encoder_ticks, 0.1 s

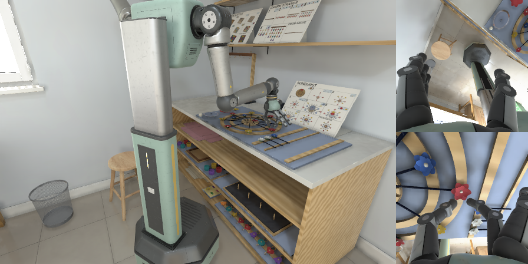R joints 0 6 22 99 -5 -102 90, 429 -437 871, -4 -11 -99, -29 -95 12, 17, tips 0 -18 145, 23 102 129, 0 17 147, -23 102 129. L joints 161 52 -139 121 -84 39 -127, 411 330 1315, 0 0 -100, 0 -100 0, 126, tips 0 76 145, 23 -74 147, 0 -74 147, -23 -74 147. Torso joints 889. Base. Camera -792 -690 1308, 78 50 -38, 53 -85 -2
2052,2121,2299,3177,1992,892,3067,17,0,-18,145,23,102,129,0,17,147,-23,102,129,3884,2639,468,3425,1096,2492,605,126,0,76,145,23,-74,147,0,-74,147,-23,-74,147,889,0,0,2048

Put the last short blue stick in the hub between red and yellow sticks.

2026,2073,2409,3221,1879,918,2808,17,0,-18,144,23,102,130,0,17,146,-23,102,130,3883,2639,468,3424,1097,2491,605,126,0,76,145,23,-74,147,0,-74,147,-23,-74,147,889,0,0,2048
